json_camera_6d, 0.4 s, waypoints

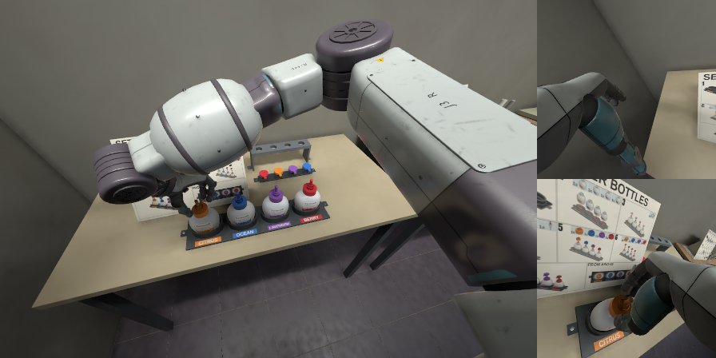R -218 75 552, 0 73 69, 46 -61 65, 50, tips 23 22 153, 33 92 154, 9 92 155. L -563 -49 308, 0 73 68, 84 37 -40, 119, tips 21 14 152, 30 -130 154, 6 -130 154. Base. Head -14 44. Camera 578, 0 -72 -69
{"right": {"position": [-0.218, 0.075, 0.552], "rotation": [-0.890, -0.312, 0.334, 0.457, -0.610, 0.647], "gripper": 0.050, "thumb": [0.023, 0.022, 0.153], "index": [0.033, 0.092, 0.154], "middle": [0.009, 0.092, 0.155]}, "left": {"position": [-0.563, -0.049, 0.308], "rotation": [0.540, -0.575, 0.615, 0.842, 0.366, -0.398], "gripper": 0.119, "thumb": [0.021, 0.014, 0.152], "index": [0.030, -0.130, 0.154], "middle": [0.006, -0.130, 0.154]}, "base": [0.000, 0.000, 0.000], "head": [-0.251, 0.761]}

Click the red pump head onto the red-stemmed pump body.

{"right": {"position": [-0.182, 0.028, 0.526], "rotation": [-0.958, -0.195, 0.210, 0.287, -0.658, 0.696], "gripper": 0.048, "thumb": [0.022, 0.024, 0.153], "index": [0.033, 0.092, 0.154], "middle": [0.009, 0.093, 0.155]}, "left": {"position": [-0.563, -0.049, 0.307], "rotation": [0.540, -0.575, 0.615, 0.842, 0.366, -0.397], "gripper": 0.119, "thumb": [0.021, 0.014, 0.152], "index": [0.030, -0.130, 0.154], "middle": [0.006, -0.130, 0.154]}, "base": [0.000, 0.000, 0.000], "head": [-0.251, 0.761]}
